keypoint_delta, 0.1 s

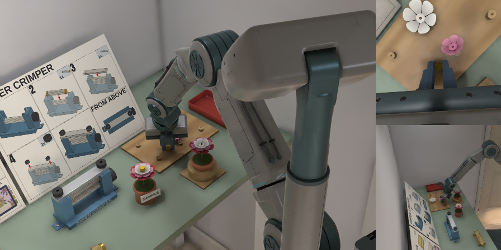R -103 1129 1322, -2 94 33, 100 0 5, 13. Camera 1158, -3 62 78, 100 4 0

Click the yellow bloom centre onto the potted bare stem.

R502484498505500499496500499
